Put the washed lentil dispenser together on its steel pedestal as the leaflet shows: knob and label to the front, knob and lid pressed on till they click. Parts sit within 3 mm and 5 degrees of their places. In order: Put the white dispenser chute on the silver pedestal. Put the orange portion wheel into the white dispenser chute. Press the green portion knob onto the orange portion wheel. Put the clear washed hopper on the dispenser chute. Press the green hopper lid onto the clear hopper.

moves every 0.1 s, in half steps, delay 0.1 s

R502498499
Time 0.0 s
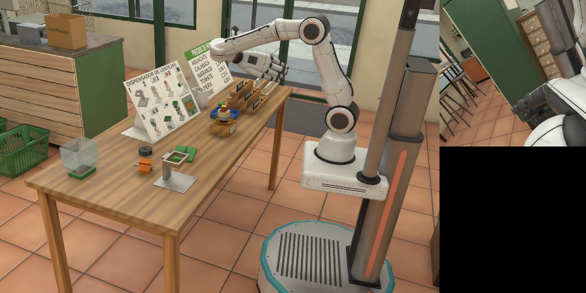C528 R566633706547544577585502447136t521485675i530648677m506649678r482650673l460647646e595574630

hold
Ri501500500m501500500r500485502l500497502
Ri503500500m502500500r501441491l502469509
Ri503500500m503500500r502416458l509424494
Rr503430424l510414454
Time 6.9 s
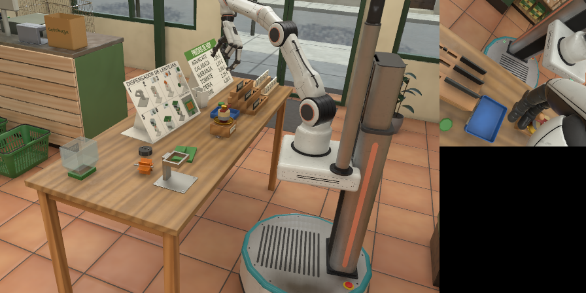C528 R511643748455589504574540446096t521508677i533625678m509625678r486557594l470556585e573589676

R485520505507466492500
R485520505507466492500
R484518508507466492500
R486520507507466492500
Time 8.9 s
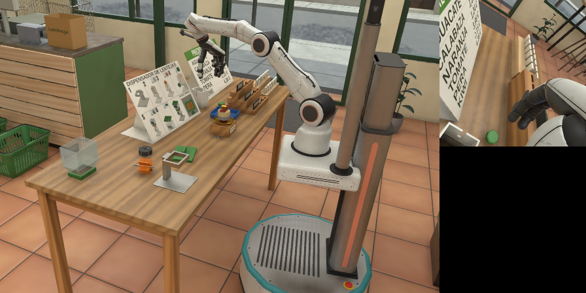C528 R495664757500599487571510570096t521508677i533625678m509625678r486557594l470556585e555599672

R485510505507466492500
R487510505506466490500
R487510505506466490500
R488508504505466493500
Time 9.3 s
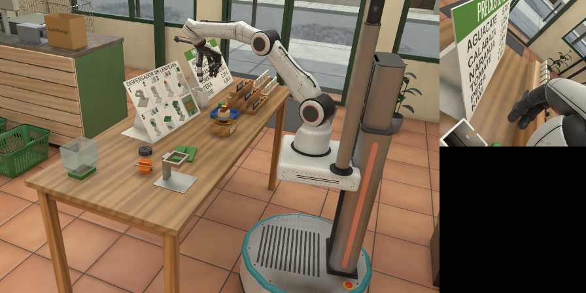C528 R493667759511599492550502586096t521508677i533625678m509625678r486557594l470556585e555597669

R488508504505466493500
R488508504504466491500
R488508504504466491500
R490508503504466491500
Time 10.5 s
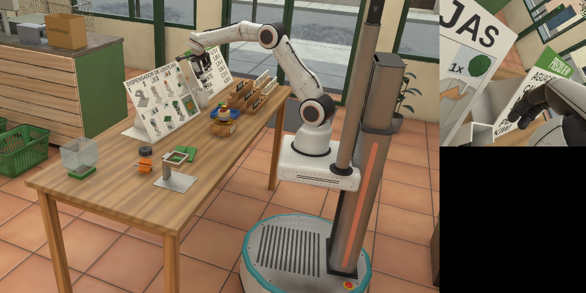C528 R486674763532594516471493596096t521508677i533625678m509625678r486557594l470556585e561588662

R497504499503466492500
R500504500502466490500
R500506500500466491500
R500506500501466493500
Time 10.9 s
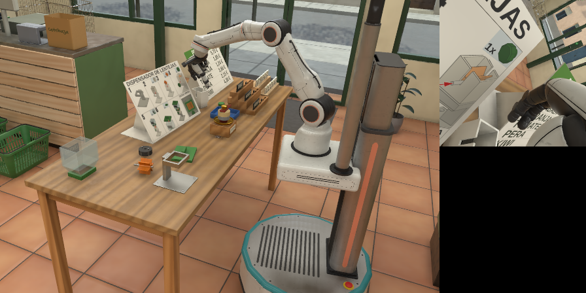C528 R486675764534591526447496585096t521508677i533625678m509625678r486557594l470556585e564585661

R501504497501470493500
R501502497499476494500
R502502499500480496500
R504502498499484498500
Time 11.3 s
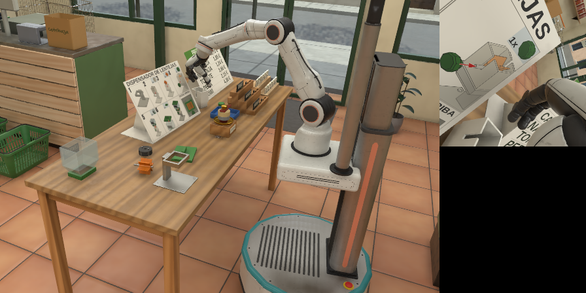C528 R485676764533588533430499571096t521508677i533625678m509625678r486557594l470556585e567583660

hold
R502496499500498500500
hold
hold
hold
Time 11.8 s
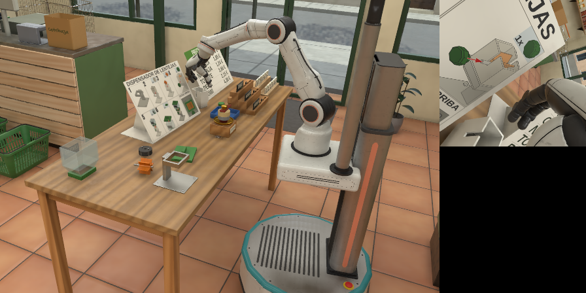C528 R485677764532588535426500567096t521508677i533625678m509625678r486557594l470556585e568582660

hold
R503496496
hold
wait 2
R495514498
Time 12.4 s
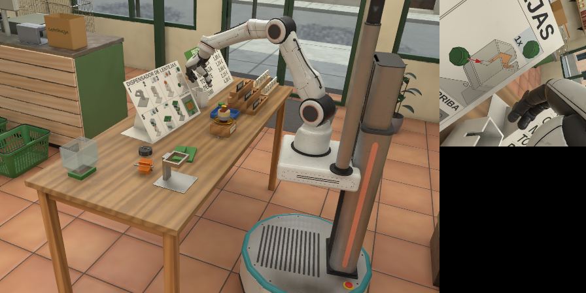C528 R485677764532588535426500567096t521508677i533625678m509625678r486557594l470556585e568582660

R491530500
R492542502500502500500
R498544505
R504540507
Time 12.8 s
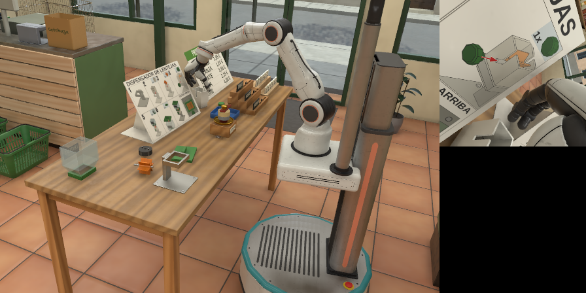C528 R484684764532588534427500568096t521508677i533625678m509625678r486557594l470556585e565585662

R508538507
R509528504
R505520502
R503508501
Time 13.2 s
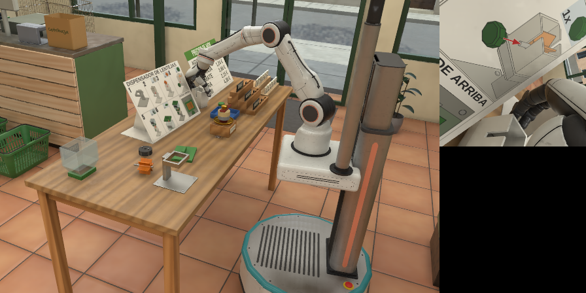C528 R485691766532588534427500568096t521508677i533625678m509625678r486557594l470556585e564587664

hold
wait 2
Rt500502500i500497500m500497500
Rt500504500i500495500m500495500
Ri500495500m500495500
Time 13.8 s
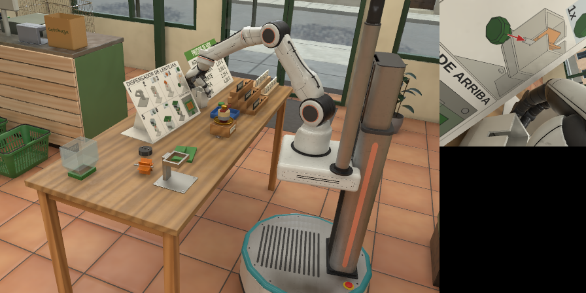C528 R485692766532588534427500568095t521508677i533624678m509625678r486557594l470556585e563587665

Rt500504500i500495500m500495500
Rt500503500i500495500m500495500
Rt500503500i500495500m500495500
Rt500503500i500495500m500495500
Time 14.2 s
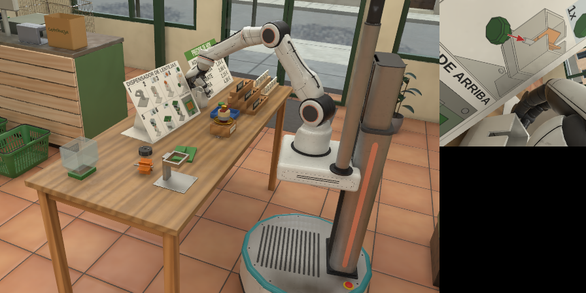C528 R485692766532588534427500568085t522512677i533619678m509619678r486557594l470556585e563587665

Rt500504500i500495500m500495500
Rt500504500i500495500m500495500
Rt500504500i500495500m500495500
Rt500501500i500499500m500499500
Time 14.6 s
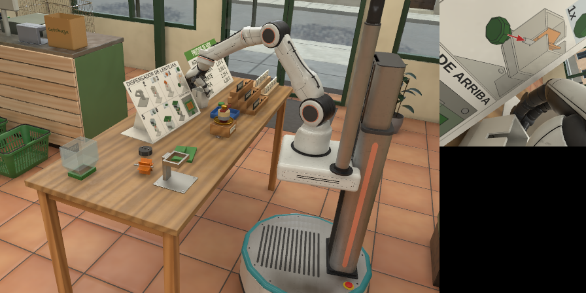C528 R485692766532588534427500568074t522516677i533612678m509612678r486557594l470556585e563587665

Rt500510499i500496500m500496499r500500498l500500498
Rt501520498i499492499m500492498r500500496l500500496
Rt501526496i499488498m500489497r500500496l501500496
Rm500488497r500500496l501501496
Rt501527496i499486498m500486497r500500496l501501496
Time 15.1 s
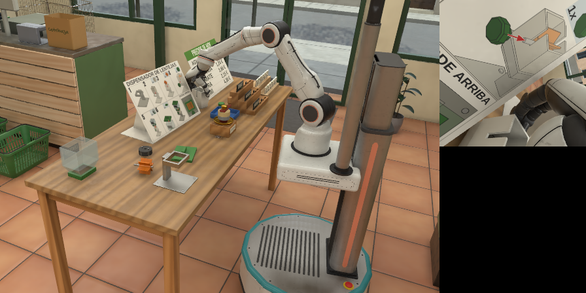C528 R485692766532588534427500568070t522519677i533610678m509611678r486557590l470556581e563587665

Rr500501496
Rr500501496l500501497
Rm499486497r500501496l500501497
R501494497
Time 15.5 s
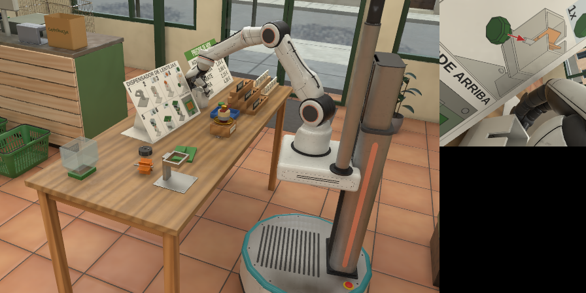C528 R485692766532588534427500568070t522519677i534610678m509610678r486557586l470557578e563587665

R503480496r499501496l500501497
R502464499
R502448499
R504440498r500502499l500501499
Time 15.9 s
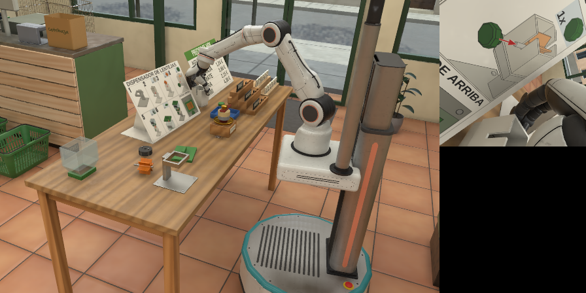C528 R485688766532588535426500568070t522519677i534610678m509610678r486558581l469559573e564586664

R501434497
R501442497
R502464499r500502499
R502488499
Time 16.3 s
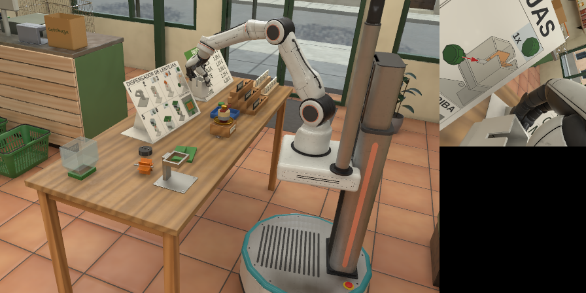C528 R485676766532588535426500568070t522519677i534610678m509610678r486560580l469560573e567583661

hold
hold
R509478491499496498500
R514458479501490497500
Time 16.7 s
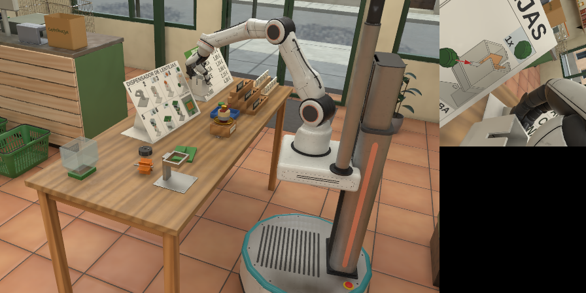C528 R485675766532588534427500568070t522519677i534610678m509610678r486561579l469560572e567583661

R520442461500484496500
R521442440498478492500
R517446419499472489500
R515456405498468487500
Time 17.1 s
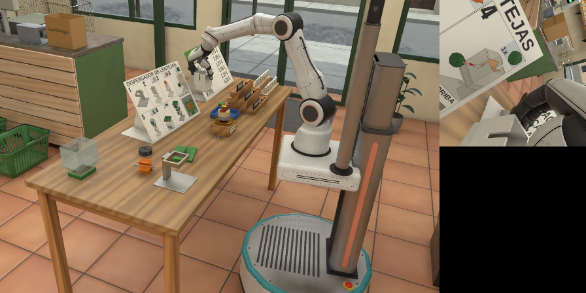C528 R488666760531587537421502561070t522519677i534610678m509610678r486561579l469560572e575576654

R513468397496468488500
R508476393495468489500
R503482391495468489500
R501484392493468490500
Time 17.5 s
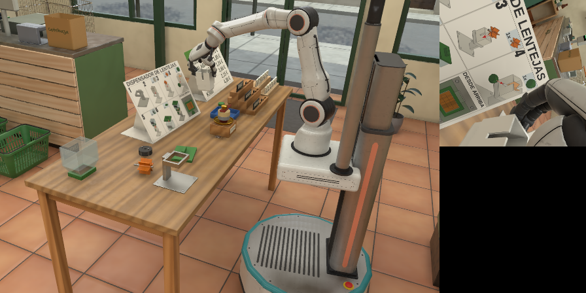C528 R491657737527585546408510537070t522519677i534610678m509610678r486561579l469560572e587569642

R499488393493470490500
R497490394493472490500
R497494392491472491500
R495494393492472493500
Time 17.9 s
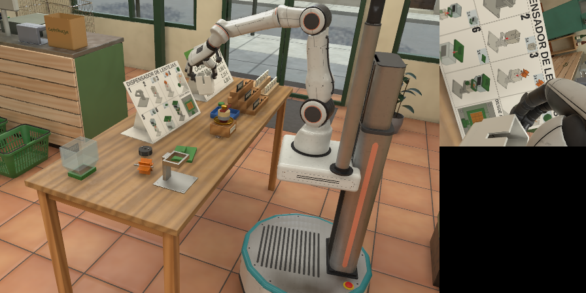C528 R490654714522584550402517514070t522519677i534610678m509610678r486561579l469560572e596566633

R494496395492474493500
R493498394490474494500
R492498392490474494500
R490498393490474494500
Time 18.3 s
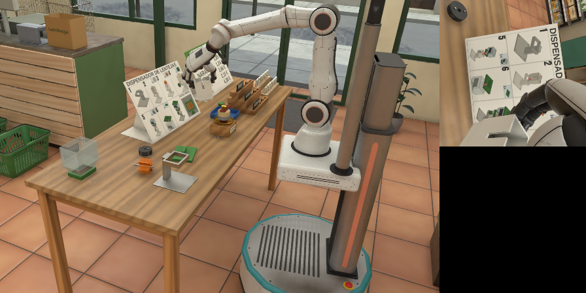C528 R488653694516585551403522495070t522519677i534610678m509610678r486561579l469560572e603565628

R488498392490474494500
R489500394491474496500
R489500395489476496500
R489500394489476496500
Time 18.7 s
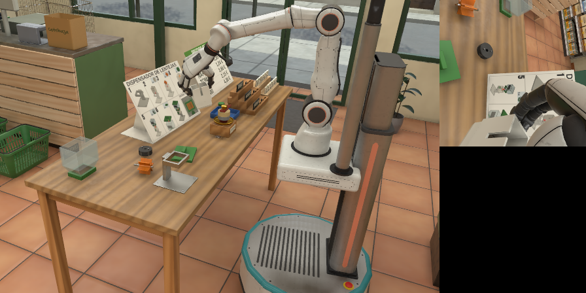C528 R485653668509587549407526472070t522519677i534610678m509610678r486561579l469560572e607564626

R487500395490476498500
R486502397490476498500
R486502393490476498500
R485502395491476500500
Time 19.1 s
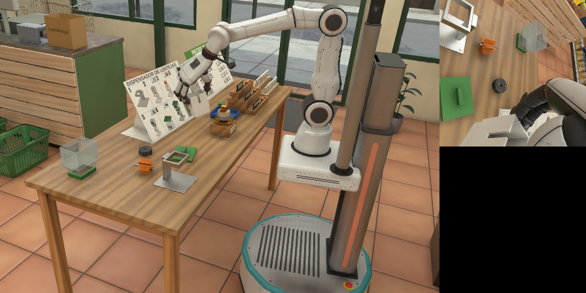C528 R482653645502589546415525454070t522519677i534610678m509610678r486561579l469560572e608564626

R485502395489476501500
R484502398489476501500
R484502398488476504500
R483502396488476504500
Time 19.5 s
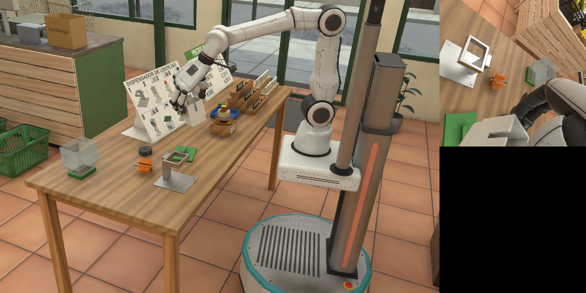C528 R479654622494591541424523439070t522519677i534610678m509610678r486561579l469560572e605565626

R483504396489474505500
R484506398490474507500
R485506400489474510500
R483506401488472513500
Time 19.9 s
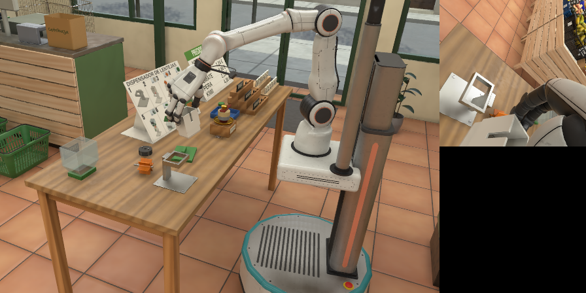C528 R474655599484593534437517424070t522519677i534610678m509610678r486561579l469560572e601565625

R485510409488472517500
R489510425490474521500
R495508451494480519500
R500508473495484516500
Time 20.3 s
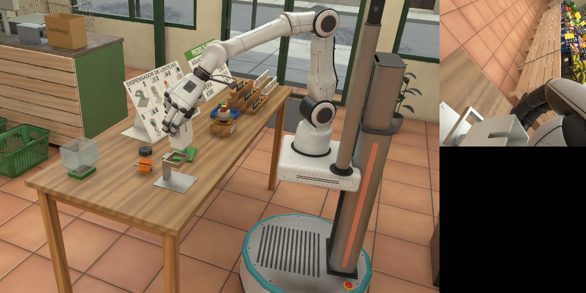C528 R470657579468592524452506412070t522519677i534610678m509610678r486561579l469560572e598565623

R501506488495488512500
R501504497496492509500
Rt502527496i499486498
hold
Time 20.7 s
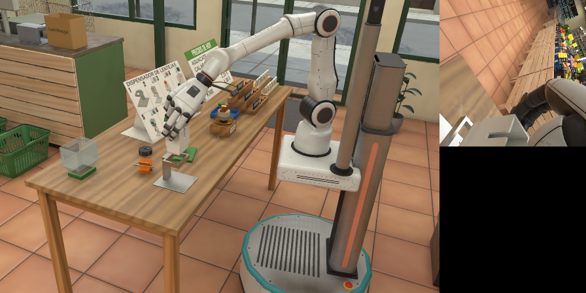C528 R469659575457589518460500408070t522519677i534610678m509610678r486561579l469560572e599565623

hold
hold
hold
R502498504
hold
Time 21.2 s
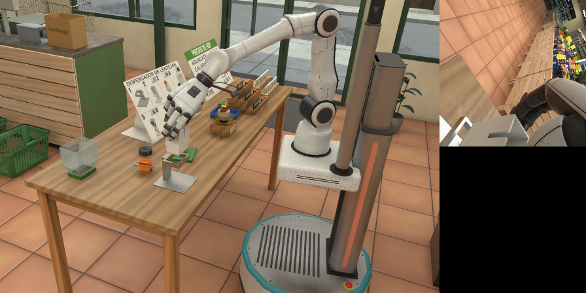C528 R469659575457588518460499408070t522519677i534610678m509610678r486561579l469560572e600565623

hold
hold
R497510495502500499500
R492520488501498497500
R493524490
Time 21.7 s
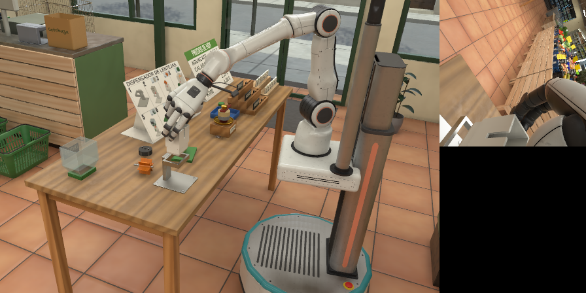C528 R469660574457588518460499408070t522519677i534610678m509610678r486561579l469560572e599565623

R497520499
R504510503
R504502503
hold
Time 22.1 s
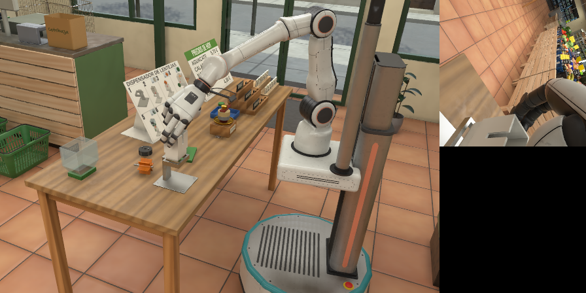C528 R468664573458589518461500408070t522519677i534610678m509610678r486561579l469560572e595566622

hold
R501500502
R500502500
R500506500
R501510502
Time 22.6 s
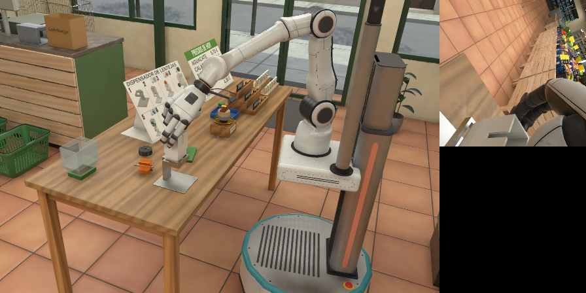C528 R468665573458589518461500408070t522519677i534610678m509610678r486561579l469560572e595566622

R503518501
R501524502
R503528501
R501526502
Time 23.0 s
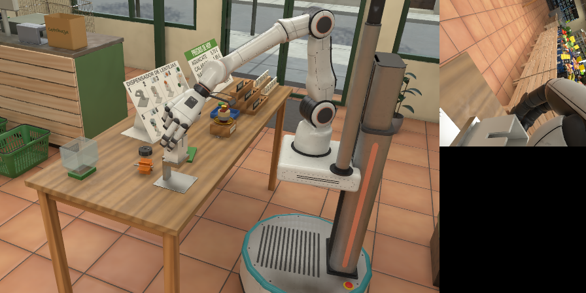C528 R468669573458589518461500408070t522519677i534610678m509610678r486561579l469560572e593566621

R501516502
hold
hold
Rt501520498i499490499m500490498
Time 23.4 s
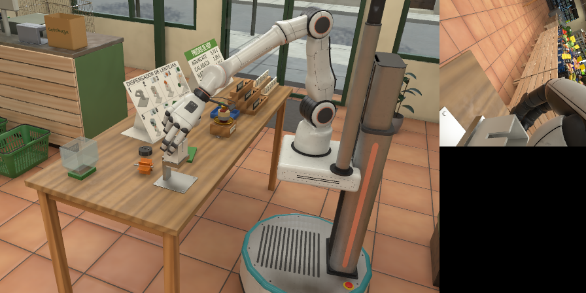C528 R468672573458589518461500408071t522518677i534610678m509610678r486561579l469560572e592566621

Rt500507500i500497500m500497500
Rt500499500i500501500m500501500
Rt500499500i500501500m500501500
Rt500499500i500502500m500502500
Rt500498500i500502500m500502500
Rt500495500i500507500m500507500r500499502l500499502
Rt500490500i500512500m500512500r500500505l500500504
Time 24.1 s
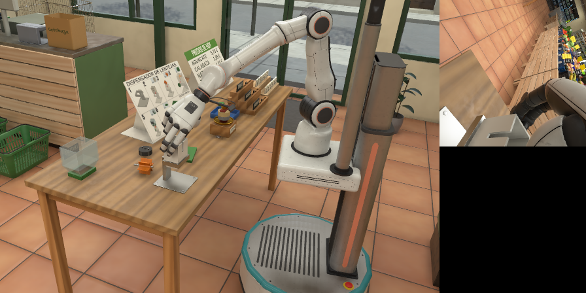C528 R468673573458589518461500408075t522516677i534612678m509612678r486561579l469560572e592566621

Rt500493500i500511500m500511500r500497508l500498505
Rr500498504l501497508
Rr500496506
Rr500497505l501499503
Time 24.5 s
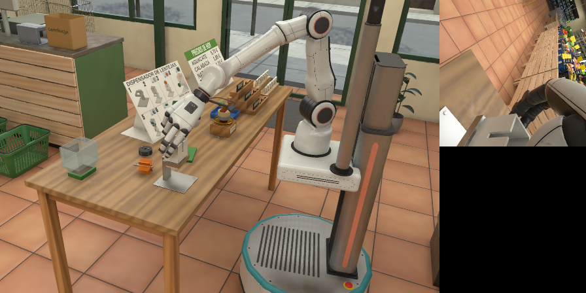C528 R468673573458589518461500408096t521507677i534624678m509624678r486559586l469557578e592566621

Rt500501500l501500502
Rr500500503l501500502
hold
Rr500501502l500499502
hold
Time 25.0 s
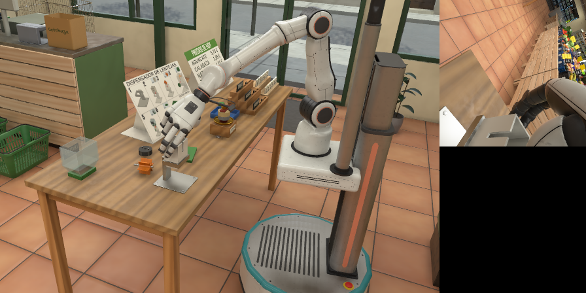C528 R468673573458589518461500408096t521508677i534625678m509625678r486556593l470556584e592566621

R503494501
R504478503
R502458504t500503500i500497500m500497500
R501444502497504499500t500509500i500491500m500492500
R500442504494512496500t500512500i500488500m500488500
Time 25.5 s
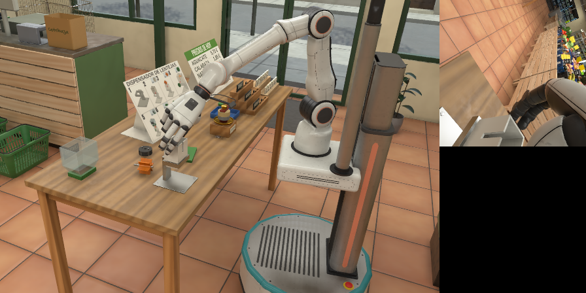C528 R468670573458589518461500408095t521508677i534625678m509625678r486557594l469555585e594566622

R495458512489520492500t500511500i500488500m500488500
R487476518486528489500t500510500i500488500m500488500
R481488525484532490500t500509500i500488500m500488500
R481494530484532490500t500509500i500488500m500488500
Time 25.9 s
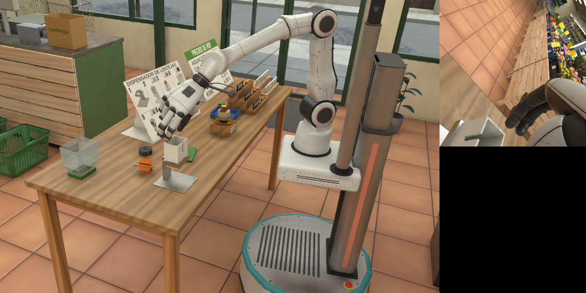C528 R466660575465592516448495415066t522522677i534609678m509610678r486557594l469555585e596565622

R480500535486532489500t500509500i500488500m500488500
R475502535487532488500t500510500i500488500m500488500
R475506535488534490500t500510500i500490500m500489500
R476508537488534490500t500511500m500494500
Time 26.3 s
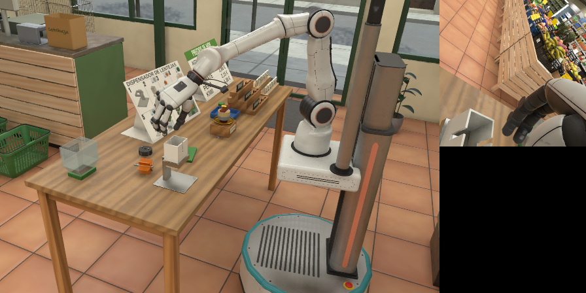C528 R462660581477597513428492431039t522533677i534594678m509594678r486557594l469555585e593566622

R477510534488532490500t499500500i500499500m500499500
R477510534488532490500t500506498i499495499m500496498r500501499l501501498
R476512532490534489500t500502500i500499500m500499500r499500500l501500500
R477512530491534491500t500504500
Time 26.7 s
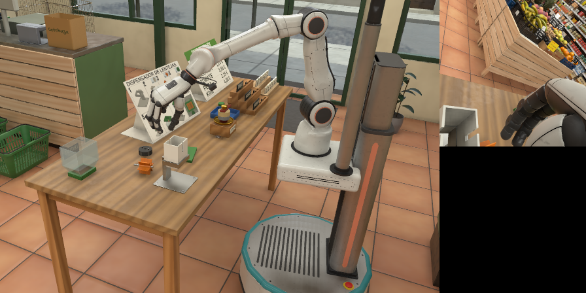C528 R457663588488599508412493452026t521540676i534588678m509588678r486557593l470555585e588567622

R477514530490534489500t500502501r500500501
R479514529490534489500t500505499i500498499m500498499r500501500l500500499
R481514525493534490500t501512496i499494498m500494497r500501496l501501497
R482514522493534490500t500501500i500501500m500501500r500500501l500501500
